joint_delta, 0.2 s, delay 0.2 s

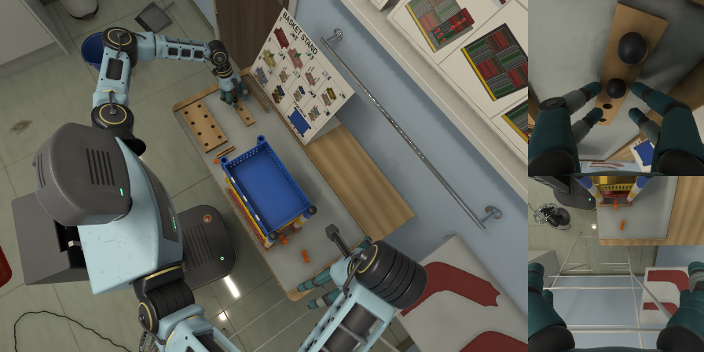R joints 142 52 -109 83 -61 116 -157, 437 -309 450, 0 0 -100, 98 17 0, 112, tips 19 -86 119, 19 86 119, -19 87 118, -19 -86 119. L joints 65 79 -86 89 -74 58 27, 465 398 40, 16 -34 -93, 91 42 0, 34, tips 19 25 132, 19 -25 131, -19 -25 131, -19 25 131. Torso joints 754. Base. Camera 271 -231 1066, 16 27 -95, 92 -39 4

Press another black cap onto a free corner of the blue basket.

Ri500501499m500501500r500499500 L503500502505496502508486t500493497i500510497m500509498r500490497 B500500500
